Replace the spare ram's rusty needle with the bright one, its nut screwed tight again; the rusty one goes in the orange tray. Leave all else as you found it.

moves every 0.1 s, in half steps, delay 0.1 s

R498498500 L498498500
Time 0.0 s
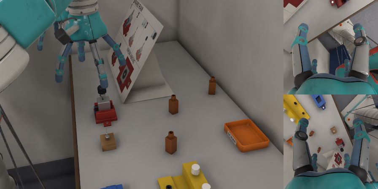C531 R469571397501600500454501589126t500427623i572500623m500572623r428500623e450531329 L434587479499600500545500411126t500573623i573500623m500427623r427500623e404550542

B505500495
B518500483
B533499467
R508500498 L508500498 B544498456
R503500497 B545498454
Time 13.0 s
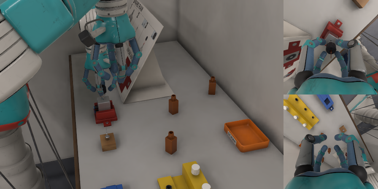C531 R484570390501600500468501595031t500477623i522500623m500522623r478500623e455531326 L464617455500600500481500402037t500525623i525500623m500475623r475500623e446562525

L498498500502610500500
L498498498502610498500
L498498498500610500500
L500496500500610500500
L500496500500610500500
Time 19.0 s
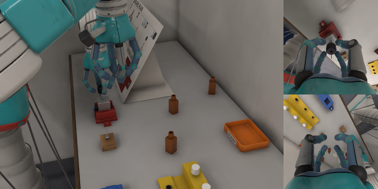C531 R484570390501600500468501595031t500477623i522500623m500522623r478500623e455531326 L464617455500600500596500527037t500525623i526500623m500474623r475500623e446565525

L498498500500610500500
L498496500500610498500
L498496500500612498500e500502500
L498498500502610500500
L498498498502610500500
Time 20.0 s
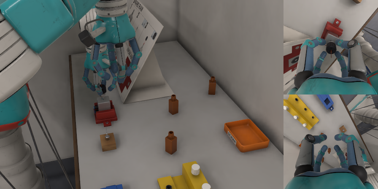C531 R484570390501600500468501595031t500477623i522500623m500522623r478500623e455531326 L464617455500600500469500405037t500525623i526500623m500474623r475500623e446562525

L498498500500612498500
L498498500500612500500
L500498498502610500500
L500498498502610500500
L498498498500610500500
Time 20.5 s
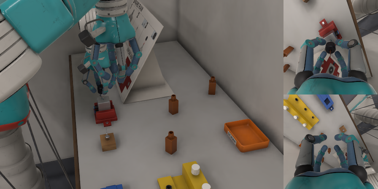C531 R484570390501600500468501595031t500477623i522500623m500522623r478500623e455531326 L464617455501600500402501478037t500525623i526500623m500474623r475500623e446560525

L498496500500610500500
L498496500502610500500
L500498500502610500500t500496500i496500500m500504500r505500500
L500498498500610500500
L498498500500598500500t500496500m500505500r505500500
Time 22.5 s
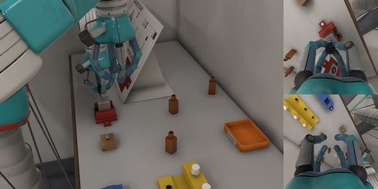C531 R484570390501600500468501595031t500477623i522500623m500522623r478500623e455531326 L464617454500600500415500447020t500516622i517500622m500482623r484500623e446561525

L500496498500390500500
L500496498498390500500
L500496498498388500500t500485492i479500488m500523487r523500486
L500496498500388500500t500483491i476500486m500526485r526500484
L500496500500390500500t500486492i480500489m500522488r523500487e500510498
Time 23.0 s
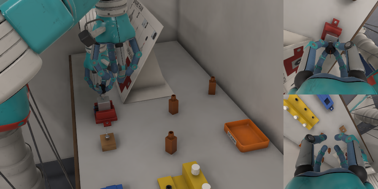C531 R484570390501600500468501595031t500477623i522500623m500522623r478500623e455531326 L464617454500600500491500400020t500516622i517500622m500482623r483500623e446562525

L500496500500390498500t500485492i479500488m500523487r523500486
L500496500500388498500t500484491i478500487m500524486r525500485
L500496500500390500500t500486493i480500489m500522488r523500487
L500496500498388500500t500486492
L500496500498388500500
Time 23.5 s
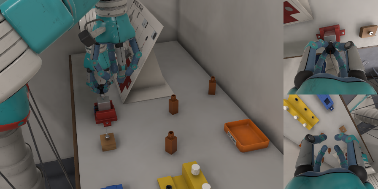C531 R484570390501600500468501595031t500477623i522500623m500522623r478500623e455531326 L464617454500600500586500449020t500516622i517500622m500482623r484500623e446564525

L500496502500390500500
L500496502500390500500
L500496502500388500500t500485492i479500488m499523487r523500486e500512498
L498496502500388500500t500484491i478500487m499524486r524500485
L498496500500390500500r525500485
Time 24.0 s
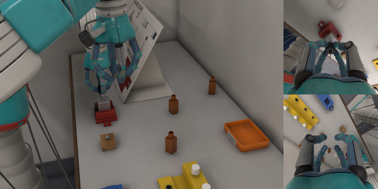C531 R484570390501600500468501595031t500477623i522500623m500522623r478500623e455531326 L464617454500600500588500547020t500516622i517500622m500482623r483500623e446566525

L498496500500390500500t500482489i475500484m499527483r528500482
L498496500500388500500i474500483m499528482r528500481
L498496500500402500500t500489494i484500492m500518491r518500491
L498496500498444500500t500497499i496500498m500504498r504500498
Lt500501500i501500500m500499500r499500500
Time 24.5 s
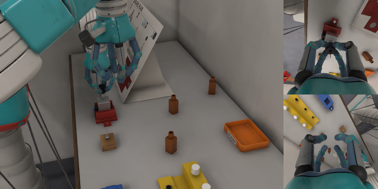C531 R484570390501600500468501595031t500477623i522500623m500522623r478500623e455531326 L464617455500600500519500598020t500516622i517500622m500482623r484500623e446567525

L498498500500498500500t500502500i502500500m500498500r498500500
Lt500503500i503500500m500497500r497500500
Lt500505500i505500500m500495500r494500500
Lt500506500i506500500m500495500r493500500
L498496500500502500500i504500501r495500500
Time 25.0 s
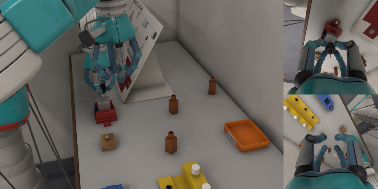C531 R484570390501600500468501595031t500477623i522500623m500522623r478500623e455531326 L464617455500600500511500599028t500520623i521500622m500478623r480500623e446567525

L498496500500536500500
L500498500500580500500
L500498498502606500500
L500498498502610498500
L498498500500612500500
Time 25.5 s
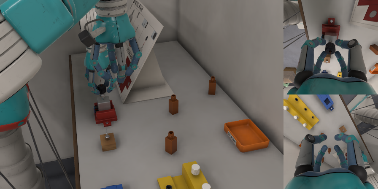C531 R484570390501600500468501595031t500477623i522500623m500522623r478500623e455531326 L464616455500600500565500576036t500525623i525500623m500475623r475500623e446565525

L498498500500610500500
L498496500500610500500
L498496500502610498500
L498498500502610498500
L500498500500612500500e500502500
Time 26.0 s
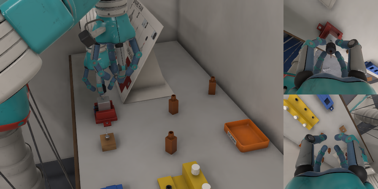C531 R484570390501600500468501595031t500477623i522500623m500522623r478500623e455531326 L464617455500600500600500495037t500525623i525500623m500475623r475500623e446564525

L500498500500610500500
L498498498500610500500
L498496498502610500500
L498498498502610500500
L498498500500610500500
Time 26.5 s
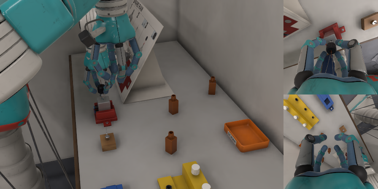C531 R484570390501600500468501595031t500477623i522500623m500522623r478500623e455531326 L464616455500600500537500407037t500525623i525500623m500475623r475500623e446562525

L498498500500612500500
L500498500500610498500
L500498498500610498500
L500496500500612500500
L498496500502610500500
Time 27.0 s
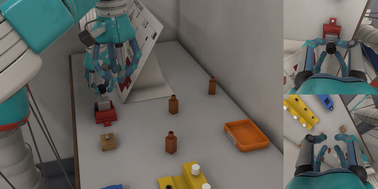C531 R484570390501600500468501595031t500477623i522500623m500522623r478500623e455531326 L464617455500600500439500421037t500525623i525500623m500475623r475500623e446561525

L498498500502608500500
L498498498500610500500
L498498500500610500500
L498498500502612500500
L500498500502610500500
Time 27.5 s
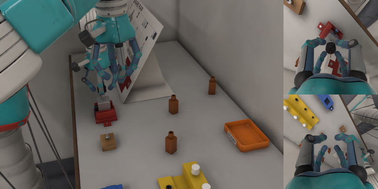C531 R484570390501600500468501595031t500477623i522500623m500522623r478500623e455531326 L464617455500600500401500510037t500525623i525500623m500475623r475500623e446560525

L500498498500612500500t500499501i497500500m500503500r503500500
L498498500500612500500t500496501i494500500m500505500r505500500
L498498500500608500500m500505500r505500500
L500496500500572498500t500494500i494500500m500505500r506500500
L500496500500530498500t500494500i494500500m500505500r506500500
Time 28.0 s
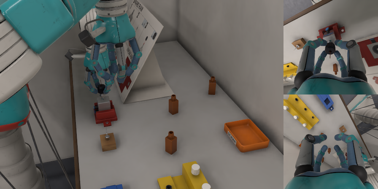C531 R484570390501600500468501595031t500477623i522500623m500522623r478500623e455531326 L464617455500600500448500586030t500522624i521500623m500478623r478500623e446559525

Lt500494500i499500500m500505500r506500500
Lm500501500r506500500
L498498500502496500500t500493496i488500494m500510495r510500495
L498498498500462500500t500486492i477500488m500521489r519500489
L498498498500420500500t500484490i473500485m500525485r523500485
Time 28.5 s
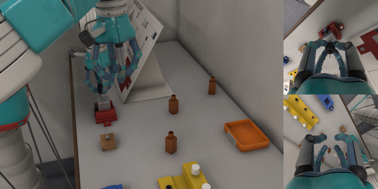C531 R484570390501600500468501595031t500477623i522500623m500522623r478500623e455531326 L464617455501600500456500590022t500517624i519500623m500481623r483500624e446559525

L498498498498396500500i475500486m500523487e500510500
L498496498498390500500r522500487
L498496498498390500500t500484491i475500486m500524487r523500486
L498496498500388500500
L498496498500388500500
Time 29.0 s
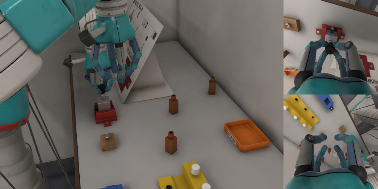C531 R484570390501600500468501595031t500477623i522500623m500522623r478500623e455531326 L464617455500600500403501526020t500516623i518500623m500482623r484500623e446560525

L498496498498390500500t500485492i476500487m500523487r522500487
L498496498498390500500
L498496498498388500500
L498496498500388500500e500510498
L498496498500390500500
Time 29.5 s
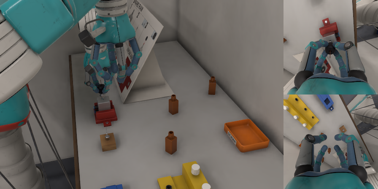C531 R484570390501600500468501595031t500477623i522500623m500522623r478500623e455531326 L464617454500600500428500430020t500516623i518500623m500482623r484500623e446561525

L498496498498390500500
L500496498498388500500
L500496498498390500500
L500496498500390500500
L500496498500388500500
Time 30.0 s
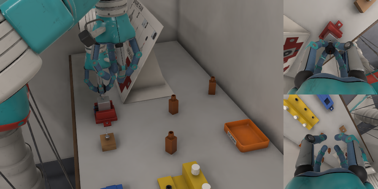C531 R484570390501600500468501595031t500477623i522500623m500522623r478500623e455531326 L464617454500600500533500405020t500516623i518500623m500482623r484500623e446562525

L500496498500388500500
L500496498498388500500
L500496498498390500500e500512498
L500496500500390500500t500483490i473500484m501525484r525500484
L500496500500390500500t500481489i470500481m501528482r527500482
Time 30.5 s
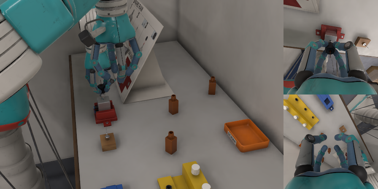C531 R484570390501600500468501595031t500477623i522500623m500522623r478500623e455531326 L464617454500600500598500479020t500516623i518500623m500482623r484500623e446564524

L500496500500390500500i471500482m501528482
L500496500498388498500t500485492i476500487m501522488r522500487
L500496500500388498500m501522487
L498496500500388500500t500483490i473500484m501525485r524500484
L498496500498388500500m501525485e498514502
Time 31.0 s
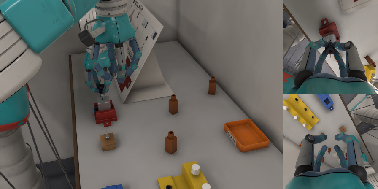C531 R484570390501600500468501595031t500477623i522500623m500522623r478500623e455531326 L464617454501600500575500566020t500516623i518500623m500482623r484500623e446565525

L498496500498392500500t500487493i479500489m501519490r519500489
L498496500500426500500t500494497i491500496m500509496r508500496
Lt500501500i501500500m500499500r499500500
Lt500502500i502500500m500498500r498500500
L500496500500500500500t500503500i503500500m500497500r497500500
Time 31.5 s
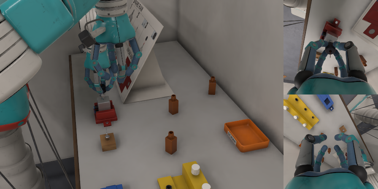C531 R484570390501600500468501595031t500477623i522500623m500522623r478500623e455531326 L464616455500600500511500599023t500518623i519500624m500481623r482500623e446567525

Lt500504500i503500500m500497500r497500500
L498498500t500506500i506500500m500494500r493500500
Li505500499m500496500r494500500
L498498500500520500500i503500500
L498498498500564500500i501500500
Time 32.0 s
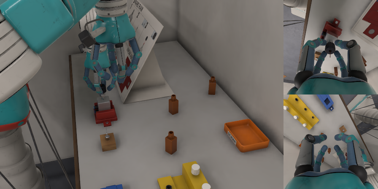C531 R484570390501600500468501595031t500477623i522500623m500522623r478500623e455531326 L464616455500600500511500599034t500524623i524500624m500476623r477500623e446567525

L498498498500598500500
L500498500502608500500
L500498500502610498500
L498498500500610500500
L498496500500610500500
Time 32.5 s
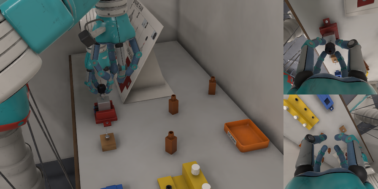C531 R484570390501600500468501595031t500477623i522500623m500522623r478500623e455531326 L464617454500600500580500560036t500525623i526500624m500475623r475500623e446565525

L498496500500610500500
L498498498502612500500
L498498500502610498500
L498498500500610498500
L498498500500610500500
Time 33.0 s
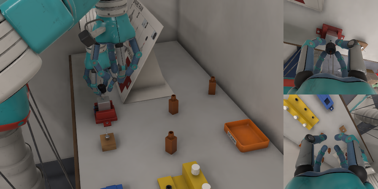C531 R484570390501600500468501595031t500477623i522500623m500522623r478500623e455531326 L464617455501600500588500453036t500525623i526500624m500475623r475500623e446563525

L498498498500610500500
L500498498502610500500
L500496500502610500500
L498496500500612500500
L498498500500612500500
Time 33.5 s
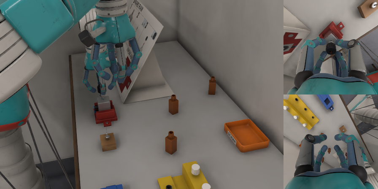C531 R484570390501600500468501595031t500477623i522500623m500522623r478500623e455531326 L464617454500600500516500401036t500525623i526500624m500475623r475500623e446561525

L498498500500610500500
L498498498500610500500
L498498498500610498500
L498498500502610498500e500504500
L500498500502612500500
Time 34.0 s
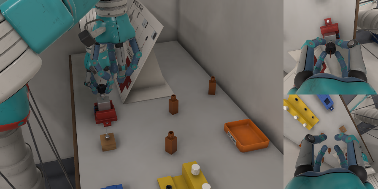C531 R484570390501600500468501595031t500477623i522500623m500522623r478500623e455531326 L464617454501600499417500444036t500525623i526500624m500475623r475500623e446561525

L498498498502610500500
L498496500500610500500
L498498500500610500500
L500498500502610500500
L500498498502612500500t500495500i494500500m500505500r505500500
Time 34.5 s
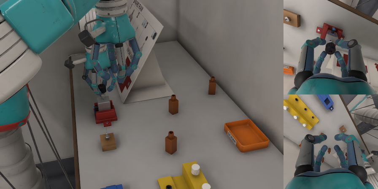C531 R484570390501600500468501595031t500477623i522500623m500522623r478500623e455531326 L464617455500600500409500542036t500525623i526500624m500475623r475500623e446560525

L498498498500612500500
L498498500500590500500t500495500i494500500m500505500r505500500
L498496500500546500500t500495500i494500500m500505500r506500500
Lt500495500i494500500m500505500r505500500
Lt500495500i494500500m500506500r506500500
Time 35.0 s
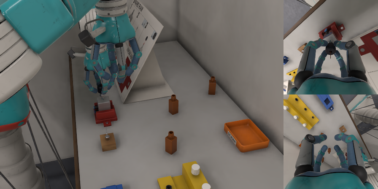C531 R484570390501600500468501595031t500477623i522500623m500522623r478500623e455531326 L464617455500600500459500591026t500519623i519500624m500480623r480500623e446560525

L498498500t500496498i494500497m500506497r506500497
L498498500500480500500t500488493i482500489m500518490r518500490
L500498500500438500500t500480487i472500480m500528481r528500481
L500498500500404500500t500478486i469500478m500531478r531500478
L498496500500390500500t500479487i470500479m500530479r530500479
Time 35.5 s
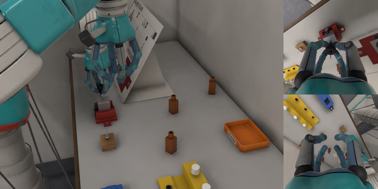C531 R484570390501600500468501595031t500477623i522500623m500522623r478500623e455531326 L464617455500600500442500581020t500516623i516500623m500482623r483500623e446560525

L498496500500388500500m500530480r530500480
L500496500500390500500e500510498
L498496500500390500500
L498496500498388500500
L498496500500388500500
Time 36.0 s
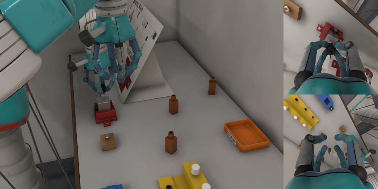C531 R484570390501600500468501595031t500477623i522500623m500522623r478500623e455531326 L464617454500600500400500493020t500516622i516500623m500483623r483500622e446561525

L498496502500390500500
L498496502500390500500
L498496502500388500500
L498496502500390500500
L498496502500390500500
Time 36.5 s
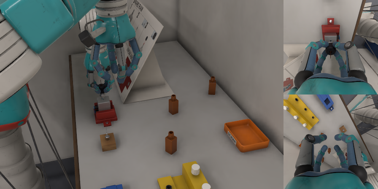C531 R484570390501600500468501595031t500477623i522500623m500522623r478500623e455531326 L464617454500600500455500411020t500516622i516500623m500483623r483500622e446561525

L496496501500390500500
L496496501500388500500e500508500
L496496501498388500500
L496494501498388500500
L496494501500390500500
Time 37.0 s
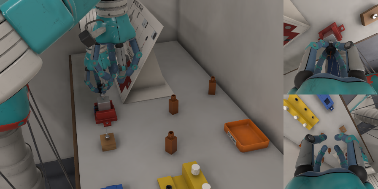C531 R484570390501600500468501595031t500477623i522500623m500522623r478500623e455531326 L464617454500600500553500415020t500516622i516500623m500483623r483500622e446563525

L496494501500390500500
L496494501500390500500
L498494500498390500500e500512498
L498496498498390500500
L498496500500390500500
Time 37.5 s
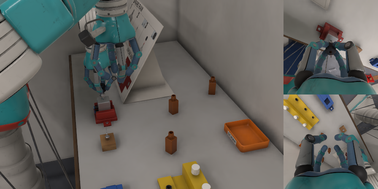C531 R484570390501600500468501595031t500477623i522500623m500522623r478500623e455531326 L464616455500600500600500502020t500516622i516500623m500483623r483500622e446564525

L498496500500390502500
L498494498498388500500
L498496500500388500500
L498496500500390500500
L500496498500412500500
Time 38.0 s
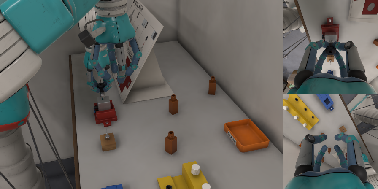C531 R484570390501600500468501595031t500477623i522500623m500522623r478500623e455531326 L464616455500600500550500587020t500516622i516500623m500483623r483500622e446566525

L500496498500452500500
hold
L498498500
hold
R497500505500498500500t500502499i498500499m500497499r502500499 L498492500
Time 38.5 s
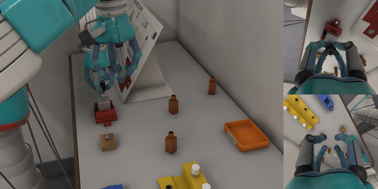C531 R484570390501600500468501595031t500477623i522500623m500522623r478500623e455531326 L464616455500600500511500599020t500516622i516500623m500483623r483500622e446566525

R492504514500496500500t500509496i488500495m500488495r512500495 L498480500
R489510528500490500500t500503499i497500499m500497499r503500499 L498466500
R482518550500482500500t500509497i488500495m500487495r512500495 L498450500
R478526569500476500500t500497502i504500503m500504503r496500503 L498438502
R473532580500472500500t500503499i495500499m500495498r505500499 L499434506
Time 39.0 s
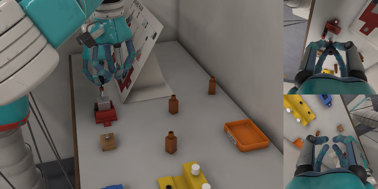C531 R480575401500600499456501590014t500485621i513500620m500512620r487500620e462532332 L464606455500600500511500599020t500516622i516500623m500483623r483500622e446560525

R470534584500470500500t500495503i507500504m500507504r493500504 L498446523e498458521
R469534589500468500500m500505502 L495462550e492464548
R469534589500468500500 L493478576
R471534588502468500500 L494490592
R470536586502468500500i501500500r499500500e546512589 L495496596e472486594
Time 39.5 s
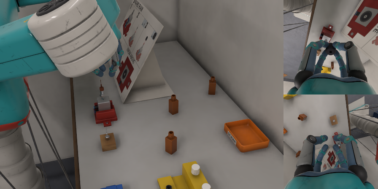C531 R474584422500600499434501575025t500480623i519500623m500518623r481500623e475533348 L463598467500600500511500599020t500516622i516500623m500483623r483500622e445554534

R470536586500468500500m500501500e541512594 L493498599e462480594
R470534586500470500500 L492498595500500500500e460488584
R470534586500470500500 L493498587e460504574
R473536580500470500500 L496496572e465504557
R476538569502474500500 L496498547
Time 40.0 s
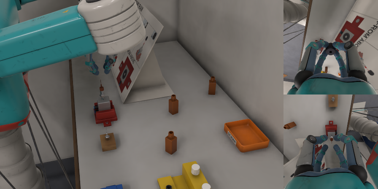C531 R466595448500600499414500551026t500480624i520500623m500520623r480500623e487539379 L462598494500600500511500599020t500516622i516500623m500483623r483500622e433552560

R480536548502482500500 L496498525
R490526522502490500500 L497498509
R497516507
R498508500
R500502498
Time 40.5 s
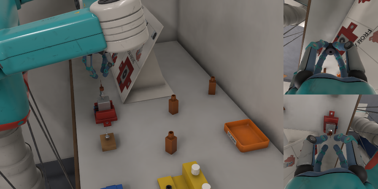C531 R463602455500600500410500543026t500480624i520500623m500520623r480500623e488543387 L462598498500600500511500599020t500516622i516500623m500483623r483500622e431552563

hold
R498498498
hold
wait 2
R500506498
R500516498500502498500
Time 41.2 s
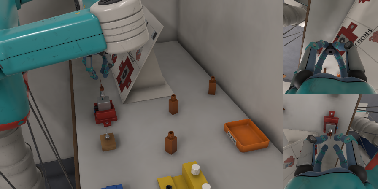C531 R464602454500600500410500543026t500480624i520500623m500520623r480500623e488543387 L462598498500600500511500599020t500516622i516500623m500483623r483500622e431552563

R500526498 Li470500480m500530479r529500481
R500530498
R500534498
R498534498t500505499i496500500m500496500r504500500
R498528498t500506500i495500500m500495500r505500500
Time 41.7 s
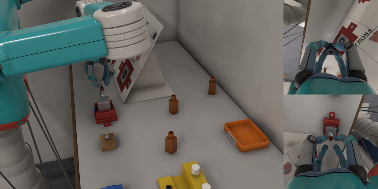C531 R464609454500600500410500544026t500480624i520500623m500520623r480500623e489547388 L462598498500600500511500599020t500516622i516500623m500483622r483500622e431552563

R498520498t500506500i495500500m500495500r505500500
Rt500505500i495500500m500495500r505500500
R498500500t500506500i495500500m500495500r505500500
Rt500506500i495500500m500495500r505500500
Rt500504500i494500500m500494500r506500500
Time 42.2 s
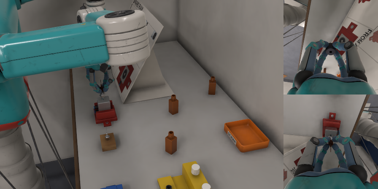C531 R464614454500600500410500544012t500488623i514500623m500513623r486500623e489550388 L462598498500600500511500599020t500516622i516500623m500483622r483500622e431552563

Rt500500499i494500499m500499499r502500499
Rt500507496i492500496m500492496r508500496
Rt500512493i486500491m500485491r515500491
Rt500516491i480500487m500479487r521500487
R498496498i481500487
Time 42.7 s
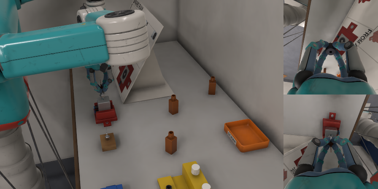C531 R464614454500600500410500544008t500490623i510500623m500511623r489500623e489550388 L462598498500600500511500599020t500516622i516500623m500483622r483500622e431552563

R498486498
R498472500i482500488r519500488
R500458500
R504450499
R519454493500500498500
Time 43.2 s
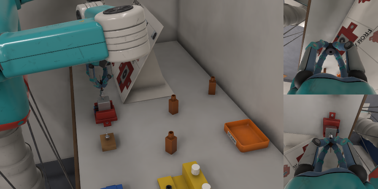C531 R464608454500600500410500544007t500491623i510500623m500511623r489500623e489546387 L462598498500600500511500599020t500516622i516500623m500483622r483500622e431552563

R538464487501502494500
R563484477502502489500
R584498471504502487500
R593506465503504485500
R595508465503504485500
